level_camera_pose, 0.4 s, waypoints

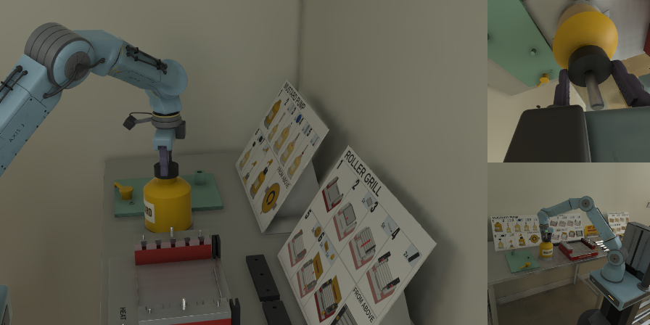R -175 606 1421, 0 100 0, -3 0 -100, 56. Base. Camera 784, 0 39 92, 100 -1 0
R456651605500600500497500400056 B500500500

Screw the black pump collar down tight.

R461652603500600500425500434052
